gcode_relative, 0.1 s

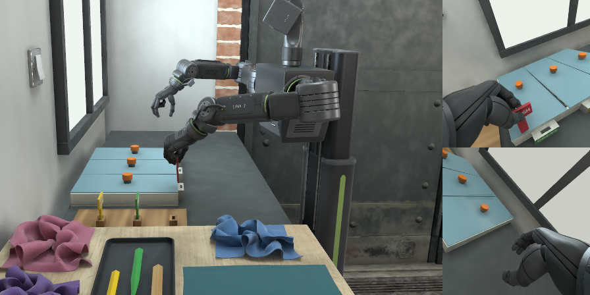R 410 -398 152, 0 0 -100, 99 10 0, 39, tips 13 13 104, 20 65 105, 6 66 105, -9 34 55, -18 33 50. L 461 169 127, -7 -41 -91, -98 17 0, 0, tips 12 -33 104, 18 -46 105, 3 -44 105, -9 -36 47, -18 -35 43. Base. Camera 695 1467 501, -26 -93 -25, -96 26 3

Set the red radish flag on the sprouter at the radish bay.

T1 G91 G1 X0.0 Y0.0 Z0.0 A0.0 B0.0 C0.0 S39.5
T2 G91 G1 X-3.7 Y-18.6 Z-0.2
